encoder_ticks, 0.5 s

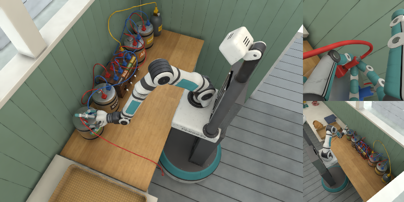R joints -39 41 114 20 -59 85, 657 389 234, 92 37 -12, 36 -93 -6, 13, tips 0 -14 146, 103 -33 138, 7 13 145, -7 13 145, -112 -36 129. Torso joints 667. Base. Camera 62 758 1395, 20 -47 -86, -92 -38 0
1605,2515,3341,2277,1376,3017,13,0,-14,146,103,-33,138,7,13,145,-7,13,145,-112,-36,129,667,0,0,2048

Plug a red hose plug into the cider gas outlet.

1602,2532,3337,2279,1353,2998,19,0,20,118,103,-33,138,-9,-13,123,8,-15,123,-112,-36,129,667,0,0,2048
